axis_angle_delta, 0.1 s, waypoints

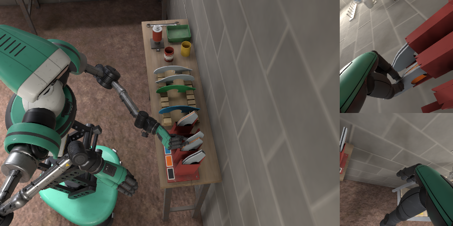R 367 -332 1249, 0 0 -100, 98 -21 0, 96, tips 15 -12 123, 21 106 124, 4 106 125, -13 107 122, -28 104 102. L 608 -49 1019, 98 14 -13, -15 99 -5, 0, tips 16 -37 125, 17 -53 126, 7 -45 63, -10 -43 56, -22 -42 51. Base. Camera 524 -739 2384, 0 52 -85, 100 5 4

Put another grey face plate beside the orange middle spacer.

right position: 0.1 0.0 0.0; rotation: 0.34 0.11 0.93 0.3
left position: 0.1 0.0 -0.1; rotation: 0.19 0.62 0.76 0.7; gripper: 0.0; thumb: 0.0 0.1 0.0; index: 0.0 -0.3 0.0; middle: 0.0 0.1 0.0; ring: 0.0 0.0 0.0; little: 0.0 0.0 0.0
base: 0.0 -0.1 0.0
